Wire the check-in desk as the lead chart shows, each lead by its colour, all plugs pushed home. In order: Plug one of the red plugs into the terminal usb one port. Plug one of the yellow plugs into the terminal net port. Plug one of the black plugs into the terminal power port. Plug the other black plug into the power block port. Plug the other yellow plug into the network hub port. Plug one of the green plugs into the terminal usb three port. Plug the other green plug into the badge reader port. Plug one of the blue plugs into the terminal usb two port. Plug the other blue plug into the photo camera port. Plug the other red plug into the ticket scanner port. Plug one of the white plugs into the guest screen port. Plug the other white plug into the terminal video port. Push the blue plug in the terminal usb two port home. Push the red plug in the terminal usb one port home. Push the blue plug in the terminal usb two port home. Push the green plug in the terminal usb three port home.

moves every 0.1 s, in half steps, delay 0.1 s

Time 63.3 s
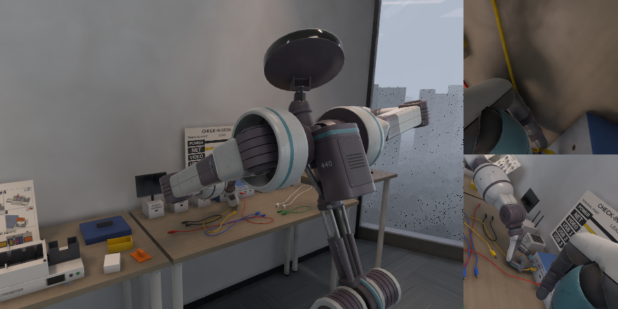C512 R592591662483598507402482508009t522537653i523579655m509554593e704523581 L502651680505517599461409517000t518455653i524429655m509444578e446594532

L495502506500500498500
L495500508495500508500
L497498508493500511500
L497500508493500509500
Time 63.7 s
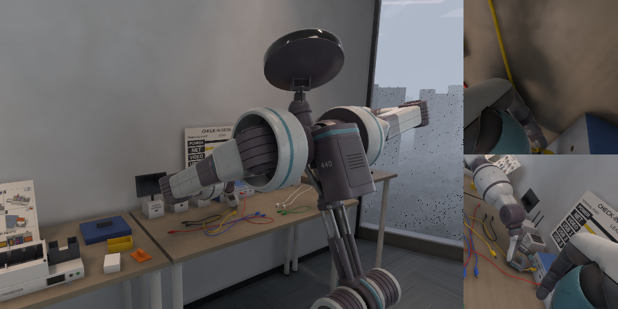C512 R592590662483598507402482508009t522537653i523579655m509554593e704523581 L502651680505517599461409517000t518454653i524429655m509444578e446594533

L497500508498500502500
L495502506503500494500
L495502506505500494500
hold
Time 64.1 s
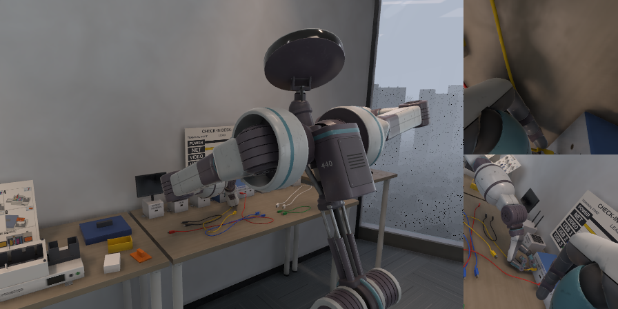C512 R592591662482598507402482508009t522537653i523579655m509554593e704523581 L502651680504518598463409519000t518454653i524429655m509444578e446593533

hold
hold
hold
hold
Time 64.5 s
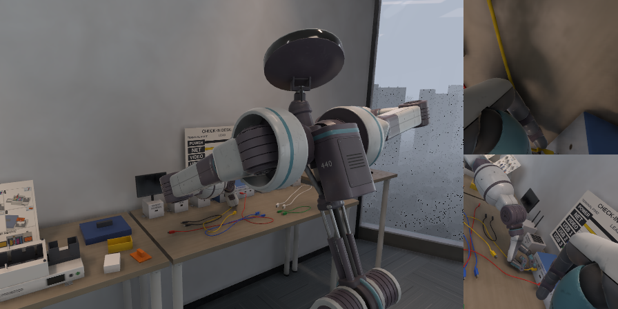C512 R592591662483598507402482508009t522537653i523579655m509554593e704523581 L502651681505517598462409517000t518454653i524429655m509444578e446594533

hold
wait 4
L498502504500496500500t506480493i504521492
L502502502500486500500t505481494i503519493
L504502502500476500500t505482495
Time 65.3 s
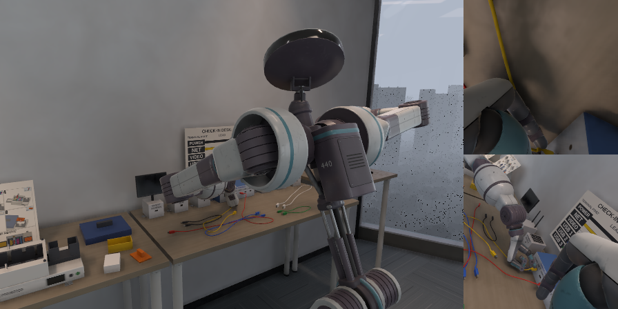C512 R592591662483598507402482508009t522537653i523579655m509554593e704523581 L501651681502517599462409517000t518454653i524429655m509444578e446594533

L506500505500470500500t505483495i503518494
L504500504500468500500i503517494
L504500504500468500500t505484495
L502500504500468500500
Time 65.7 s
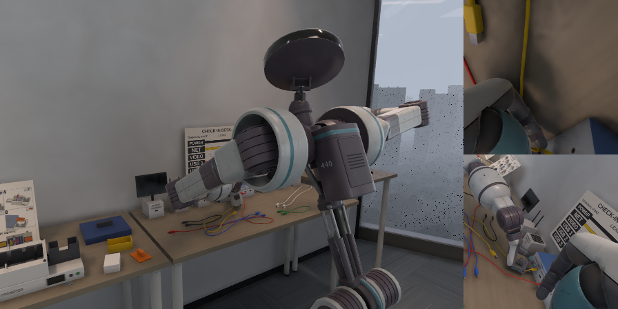C512 R592591662483598507402482508009t522537653i523579655m509554593e704523581 L502651681482517597459409509000t517455653i524429655m509444578e452600534

L501500506500470502500t505485495i502516494
L502500504500472502500t506485496
L500500504
Li503516495
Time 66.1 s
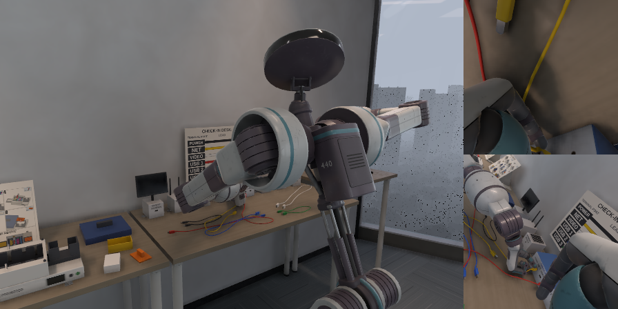C512 R592591662483598507402482508009t522537653i523579655m509554593e704523581 L503651681464518591458409501000t517455653i524429655m509444578e460604537

hold
Lt506485495
L496500504500498500500i502517494
hold
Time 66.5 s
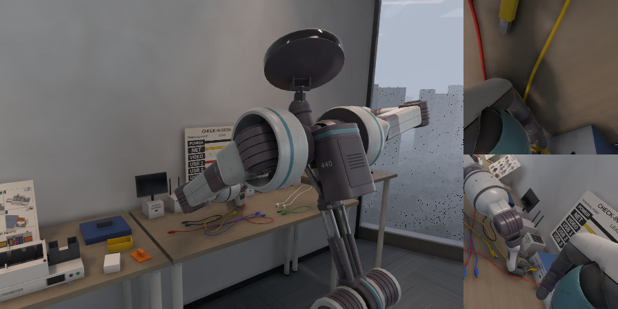C512 R592591662483598507402482508009t522537653i523579655m509554593e704523581 L502651681463517591459409500000t517454653i525429656m509444578e461605537

L496500504t506480494i503522492m500500501
L493500509498500504500t508470488i506531486
L491500513495500508500t508468487i506533485
L491498513
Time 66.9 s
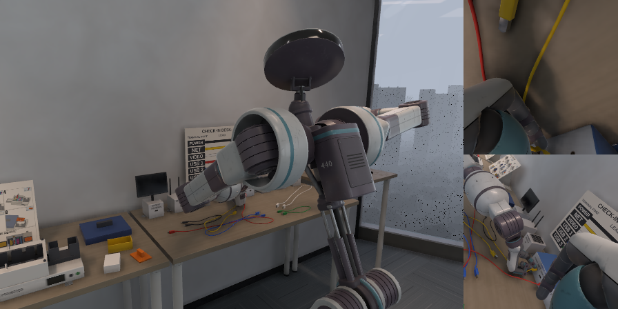C512 R592590662483598507402482508009t522537653i523579655m509554593e704523581 L502651681462518591461408502000t516453652i524429656m509444579e461604538

L490500515
hold
L488500515
L488500517
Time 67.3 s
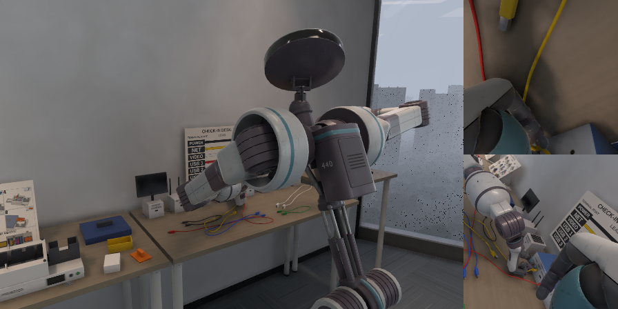C512 R592590662482598507402482508009t522537653i523579655m509554593e704523581 L502651682462518591461408502000t517452652i525429656m509444579e462603539

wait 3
L488500517
hold
hold
L488502517502500502500
L488506517510500503500
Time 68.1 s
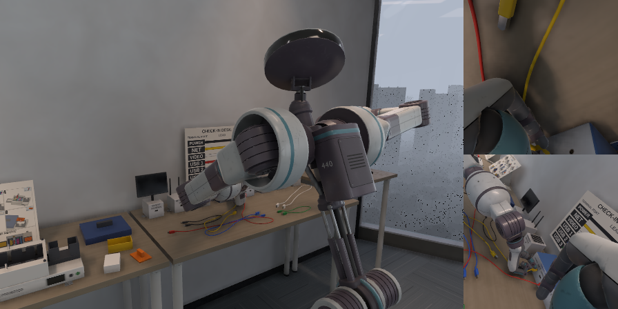C512 R592590662482598507402482508009t522537653i523579655m509554593e704523581 L502651682462518591461408502000t517452652i525429656m509444579e462603539

L488508517514500501500
L488502519502498500500
L488494519486498501500
L490492519480500500500
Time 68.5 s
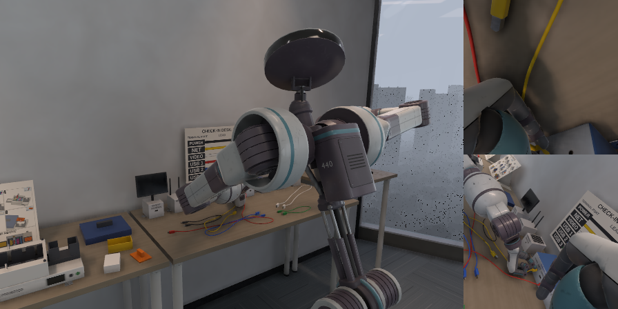C512 R592590662482598507402482508009t522537653i523579655m509554593e704523581 L501651682461516591461408499000t516452652i525429656m509444579e462603539

L492494517484500498500
L490498517500500500500
L490504517512500501500
hold
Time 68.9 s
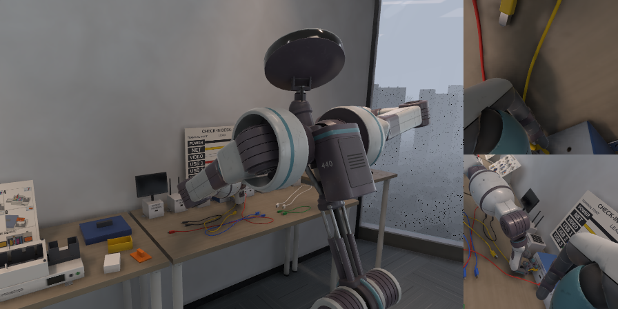C512 R592590662482598507402482508009t522537653i523579655m509554593e704523581 L501651683462522590461408506000t516451652i526428656m509444579e462601541

hold
hold
Rt500500501i500501500
Rt499492502i499510502
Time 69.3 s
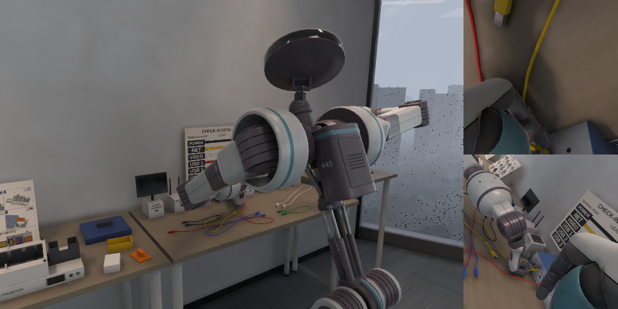C512 R592590662482598507402482508009t522537653i523579655m509554593e704523581 L501651683462519590461408503000t516451652i526428656m509444579e462603539

Rt499476503i498528502
Rt500464501i498542499
Rt501462498i500535497
Rt501471496i501524495
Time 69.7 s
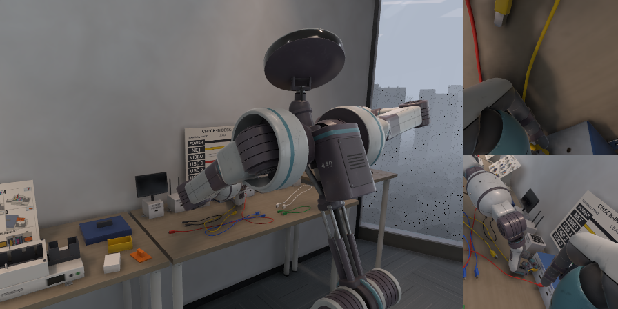C512 R592590662482598507402482508054t521509656i521614657m509554593e704523581 L501651683462519590461408503000t516451652i526428656m509444579e462603539

Rt500483497i500510497
hold
hold
Ri500501500
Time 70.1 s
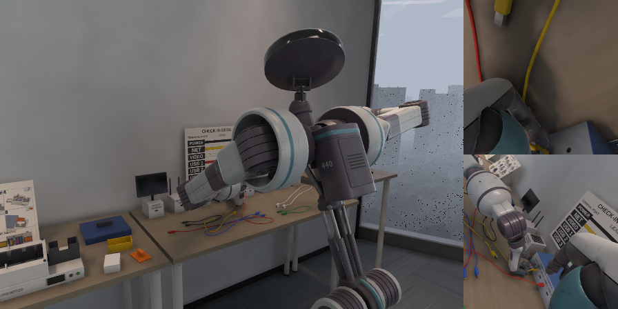C512 R592590662482598507402482508085t521487652i521629653m509554593e704523581 L501651683462519590461408503000t516451652i526428656m509444579e462603539

hold
hold
hold
R490506501t500507502i500498501 L492502515t509472489i505533485
R478510496t500511502i500494502 L495502514t507484494i502521491m500501504
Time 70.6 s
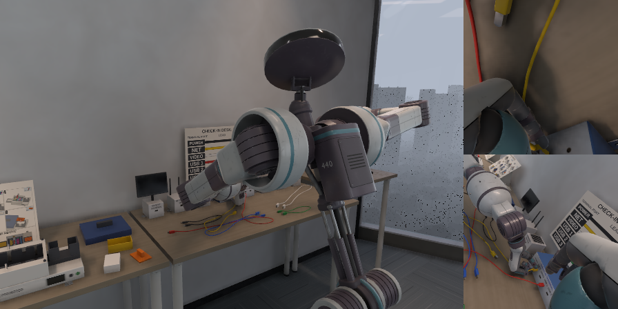C512 R592590662482598507402482508085t521487652i521630653m509554593e704523581 L501651683462519590461408503000t516451652i526428656m509444579e462603539

R461516490498500502500t500513501i500491502 L495500514t506501499i500503497m500502509
R445518484493500505500t500512500i500490501 L497498512t506510501i499493499m500501508
R438522480491502509500t500509499i500490500 L497496510t506512502i499493500m500500506
R436522477489502511500t500509500i500490500 L498496504t505512502i499493500m500500505
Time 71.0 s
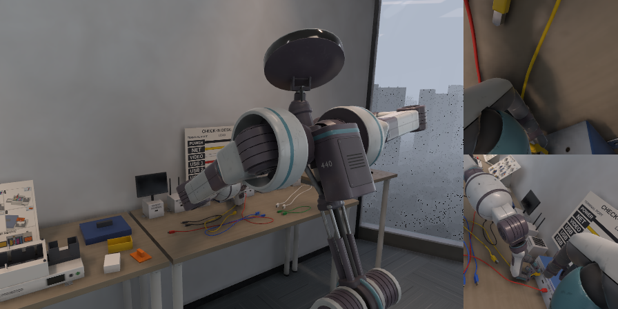C512 R584593659481598505402481508066t521500654i522620655m509554593e703530584 L501651683462519590461408503000t518454651i524426655m509446586e462602540

R434522475489502511500t500509500i500490500 L495494487t505513503i499495500m500500506
R432522475489502513500t501509495i500490498 L493492467t504514503m500499506
R434520477489504513500t501511487i500490492 L496474435t502510502m500499506
R434520475487504513500t502509485i501490487 L501450408t499500500
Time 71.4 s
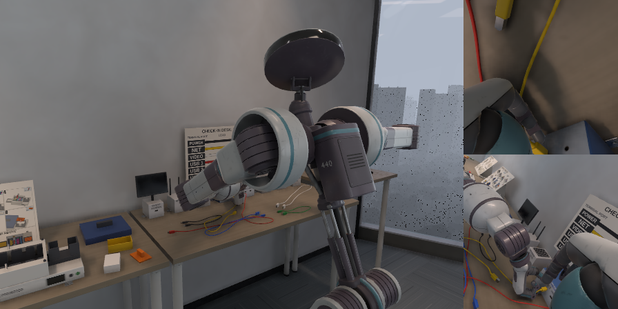C512 R568599653472596496405472512045t522514651i522605654m509554593e699556589 L500649678461519590461408503015t524467654i523418655m509445594e456603535

R436518474487504513500t501506488i502491484 L502420402500496496500t498496499i500502500m500500499
R438522474487506513500t502506491i503491488 L497406407499492490500t498494499m500501497
R438522478487508513500t501508495i502491494 L477410409497488486500i500502500
R436524477487508513500t500510497i501490498 L455428407496486483500t499498500
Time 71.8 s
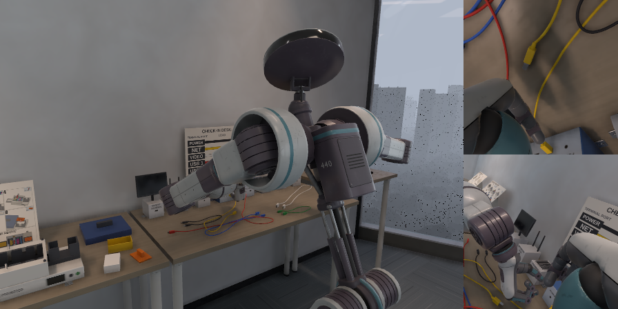C512 R554603647463592487408466520029t524524635i524591636m509554593e693571592 L500632657460521589457410501011t522464653i523420655m509446594e442601524

R436522477489510513500t499509499i501490500 L437444405496484480500i500501500m500500499
R436522476489510513500i501494499 L427454406496482478500
R436520474487510511500t500501500i500496500 L423462408496480476500
R436522474487512509500i500498500 L424466414497478474500
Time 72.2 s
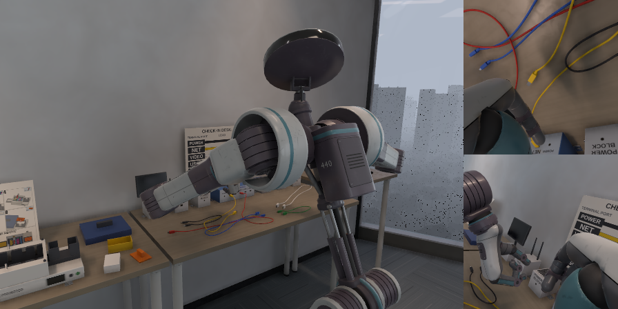C512 R540607641454587481413460529014t524534634i526581635m509554593e687582594 L486621636453530583443418498009t521463653i523421655m509446593e429600506

R438522476487514509500t500501500 L424470418497476470500
R438522476489514507500t500503500 L424474420497474468500
R436522476489514505500t500501499i500498499 L425474422497472468500
R434520473487514505500t501505498i501494498m500500498 L425474424497472468500
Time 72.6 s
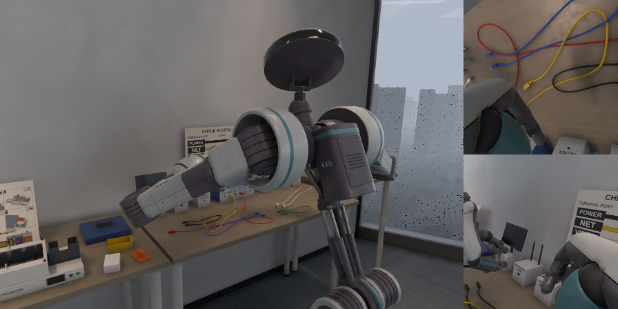C512 R526612636447582478419459542012t524535634i526579636m509554593e680590596 L470616618447543573427432488009t521463653i523421655m509446593e419599486

R436522474488514503500t500502500i500500499m500501500 L427474426495470465500
R436520476490516501500t500503499i500498499m500500499 L429476427496468463500
R436520476490516499500t500500501i499503501m500500501 L431476429498468464500
R434522473488516497500 L431476431498468464500
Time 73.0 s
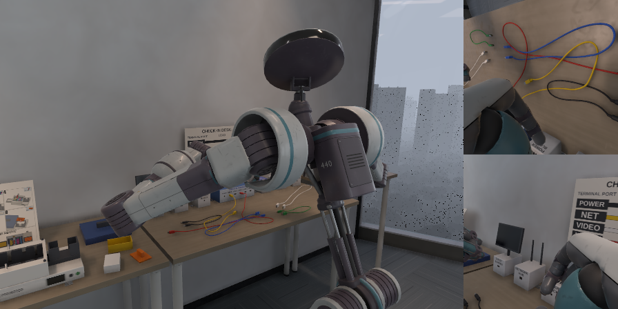C512 R512616630443579476425462554008t524538633i526577634m509554592e669601597 L455611601446559560417453471009t521463653i523421655m509446593e413596467

R434520475488516497500 L430476433496466461500
R434520475488514495500 L430478433496466461500
R436522476489514493500 L432478435496466461500
R436520476489514493500 L432478435496466461500
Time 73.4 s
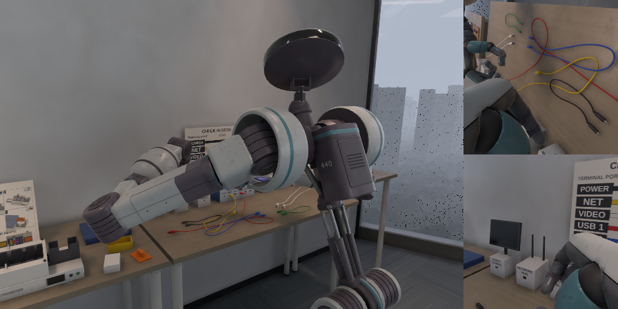C512 R498621625443578475430470565009t524537633i526579635m509554592e654615596 L441607585452575546416476451009t521463653i523421655m509446593e410590447

R436522474489514493500 L432478435496464463500
R434522473489514491500 L430478433496464463500
R434526475487512489500 L430478433496466463500
R436526476489510489500 L428478433496466463500
